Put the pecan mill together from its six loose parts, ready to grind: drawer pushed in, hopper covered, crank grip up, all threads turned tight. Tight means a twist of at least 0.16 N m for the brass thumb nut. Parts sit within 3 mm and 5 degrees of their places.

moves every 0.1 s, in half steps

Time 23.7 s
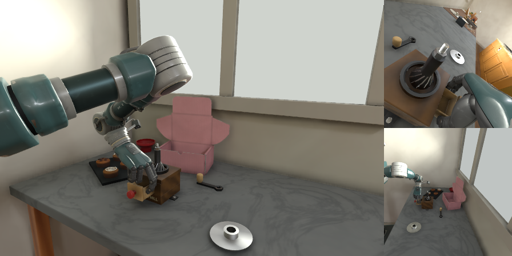C513 R461583413501600500587499451054t514512624i523580626m506580626r490543556l478542551e483495371

R479500470t500499500i500502500m500502500
R469502446t500498500i500502500m500502500
R473504428t500491500i500508500m500508500r500498503l500498503e512494480
R486508423t501489499i500509500m500510500r500497504
R514510433t501494500i500506500m500506500r500498506l501498506
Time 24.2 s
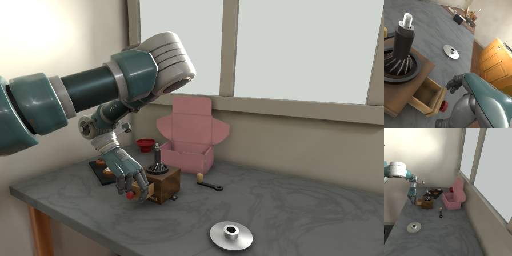C513 R456584400501600501588499452070t514504624i523588626m506588626r490541559l478540553e486494368

R538508452498500501500t500499500i500501500m500501500l500500504
R537504485t500502500l500500502
R523500513t500502500r500500502l500500502
R515496533r500500502
R518494538r500500502
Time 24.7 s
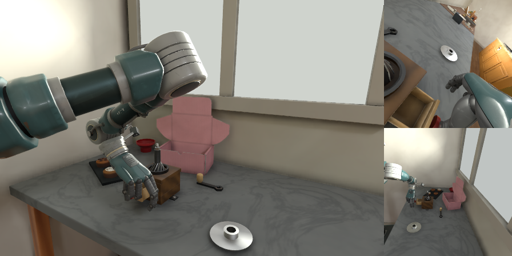C513 R464585397500600500588499452071t511504624i523590626m506589626r490540564l478540558e490494361

R522496540t505501501r500500502l501500501
R521498539
R515498533t507501501
R508498523t508500500l500499501
R504500516t509500500
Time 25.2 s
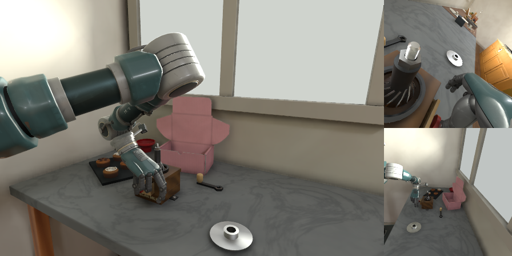C513 R468584405500600500588499452070t512505625i523590626m506589626r490540566l479539559e489495363

R503500510t508499500
R501500506t508499500
hold
Rt507499500
hold
R496498500t504503500i500498500m500497500
R486488487500498500500t502509500i500493500m500492500e499488494
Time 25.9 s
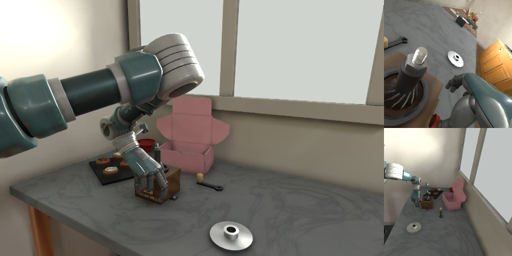C513 R469585406501600500588499452069t514505624i523589626m506589626r490540566l479539560e489495363

R477472474499494498500t501512500i500489500m500488500
R477436478499484494500t499512500i500489500m500488500
R485404497498474492500t499510500i500489500m501489500
R486386517495468491500t500503500i500498500m500497499
R484388529495466491500t501515497i500493498m500492497r500500498l500501498e475438484
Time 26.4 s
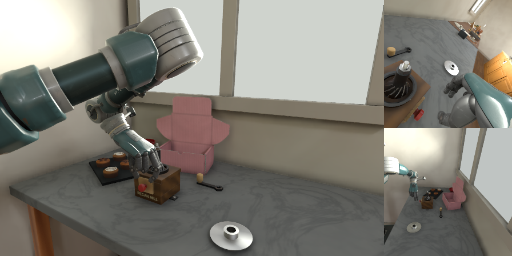C513 R465567404505600499595495468038t515521624i523574626m506573625r490540566l479539560e487484358

R478398548497466490500t500501500i500497500m500498500r500500501l501500500e468444499
R472410563497466490500t500505499i500495499m500496499r499500500e464454513
R466428580497466490500t501515496i499490498m500491498r500500498l500500498e458466532
R461446592500466491500t499497501i501500500m500501501r500500501l500500501e454476545
R458468602501466490500i501503501r500500501l500500501
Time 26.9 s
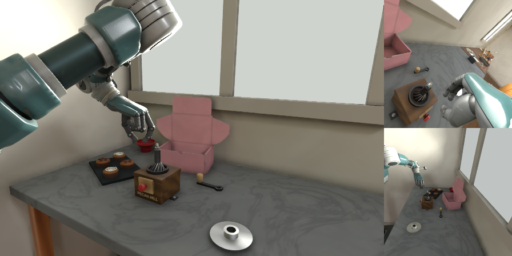C513 R459547419513599499599487495016t516534622i523565624m506565623r490540564l479539558e477473363

R457482605501466490500
R457498605501466490500
R457506605504466491500
R458514607504466491500
R458520607504466491500
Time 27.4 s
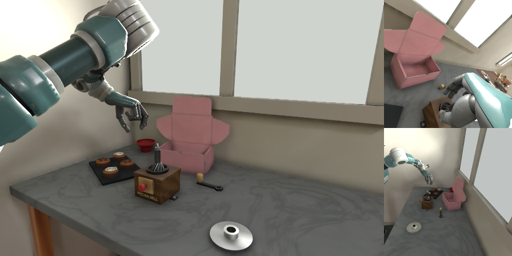C513 R449544446520598505595479525033t515523625i524570625m506570625r490540566l479539560e464475379

R459528604504466491500
R459530602506466490500
R459532602507466492500e471556552
R459536602507466492500e474562548
R464542601507466492500
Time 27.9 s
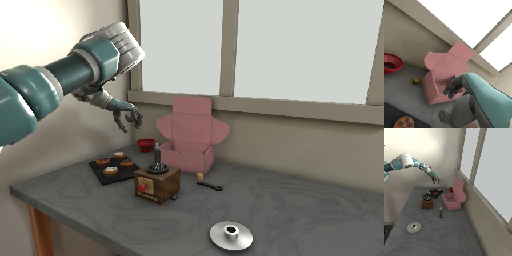C513 R437552477525596516579471553033t515523625i524570625m506570625r490540566l479539560e454486393

R463544600508464493500
R462544598508464493500e475578538
R464546597508466493500e481602537
R465554596508466493500e478616535
R468558592509466495500e473616526
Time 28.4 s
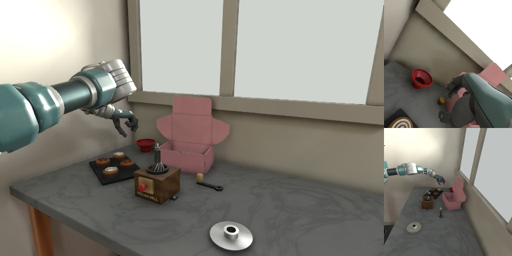C513 R427563503524593528557463573033t515523625i524570625m506570626r490540566l479539560e446506402

R472562579509468495500
R479560562509472495500
R487538534507482496500e482576505
R497516511e501558497
Re504526498
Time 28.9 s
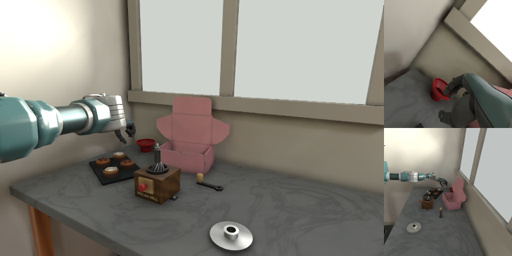C513 R422574517520591537541458581033t515523625i524570625m506570626r490540566l479539560e441526405

hold
hold
R499502498
B503500500
B512498500
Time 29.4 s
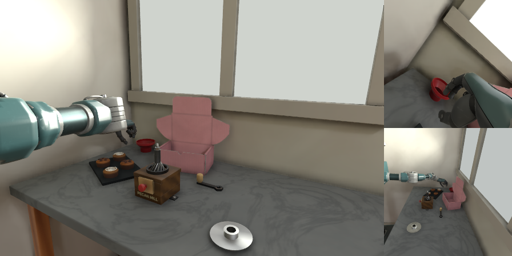C513 R422574517520591537541458581033t515523625i524570625m506570626r490540566l479539560e441526405

B524496500
B533495500
B535495500
B528496500
B515498500
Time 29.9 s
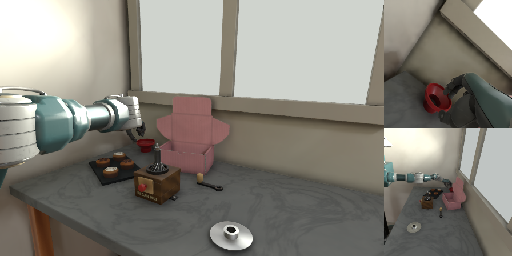C513 R432576530520591537541458581033t515523625i524570625m506570626r490540566l479539560e449526417

hold
hold
hold
hold
hold
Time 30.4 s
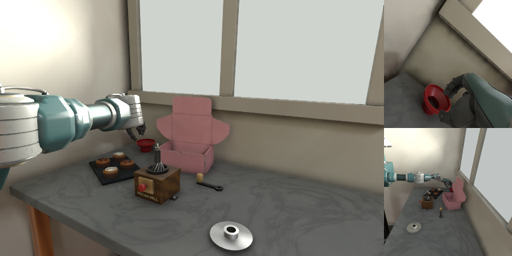C513 R431574529520591538541457581033t515523625i524570625m506570626r490540566l479539560e450526417

hold
hold
hold
hold
hold
R500524500t500505500i500497500m500496500
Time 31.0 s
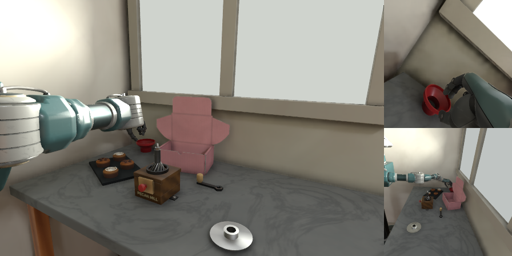C513 R431575530520591537541458581033t515523625i524570625m506570626r490540566l479539560e450526418

R500548504t500506500i500496500m500495500
R497556504t500506500i500496500m500494500
R498546501t500505500i500496500m500494500
R498526496t500505500i500496500m500494500
Rt500504500i500495500m500494500
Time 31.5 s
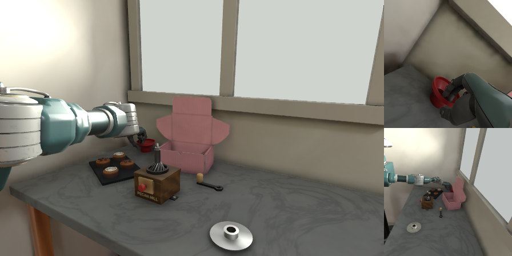C513 R432586531520591537541458581019t515530625i524565625m506563626r490540566l479539560e446532418

Rt500505500i500495500m500494500
R499498498t500505500i500495500m500494500
Rt500505500i500495500m500494500
Rt500505500i500495500m500500499
Rt500505500i500495500
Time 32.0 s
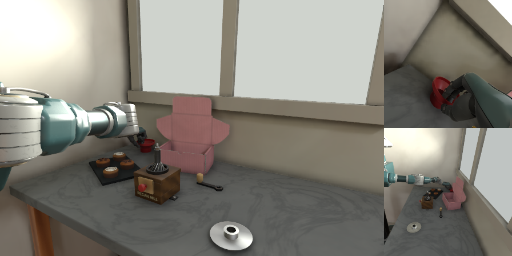C513 R432586531520591537541458581004t515538625i524557625m506555626r490540566l479539560e446532418

Rt500500499i500495500
Rt501505498i499498499m500497499
Rt501513495i498494497m500493497r500500498l500500498
Rt502522492i497492496m499490496r500500497l501500497
Rt503523491i498491496m499490495r500500497
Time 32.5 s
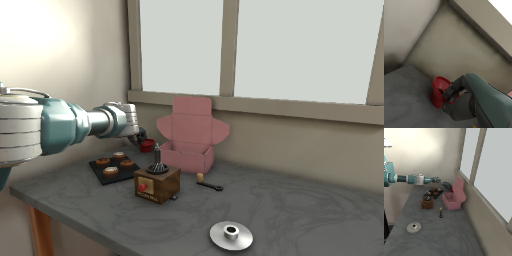C513 R431586531520591537541458581000t515540624i524554625m507555625r490540565l479539559e446532418

Rt503521491i498490496r500500497l501501497
Rt503520492m499489495r500500497
Rr500500497l500500498
Rr500500497l500500498
R500498496
